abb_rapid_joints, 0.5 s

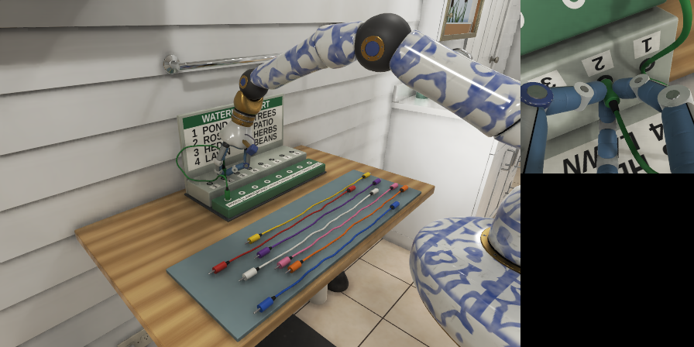R joints -22 57 -9 58 25 51 -51, 688 256 74, 20 28 -94, 53 77 34, 7, tips 0 -9 139, 10 8 143, -10 6 143. Torso joints 516. Base. Camera -53 631 446, 76 -50 -42, -56 -83 -1
MoveAbsJ [-22.1,56.7,-9.3,58.5,25.5,51.5,-50.8], vmax, fine, tool0;
g_MoveTo 6.6;
Set_thumb [0.0,-9.1,139.3];
Set_index [10.4,8.3,143.0];
Set_middle [-9.8,6.2,142.8];
Set_torso [515.8];
Set_base [0.0,0.0,0.0];

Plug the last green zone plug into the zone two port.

MoveAbsJ [-22.0,58.7,-9.0,58.0,25.5,50.8,-51.0], vmax, fine, tool0;
g_MoveTo 11.3;
Set_thumb [0.0,3.3,132.5];
Set_index [-16.2,-8.8,121.2];
Set_middle [17.5,-10.1,120.8];
Set_torso [515.0];
Set_base [-0.1,-0.1,0.0];
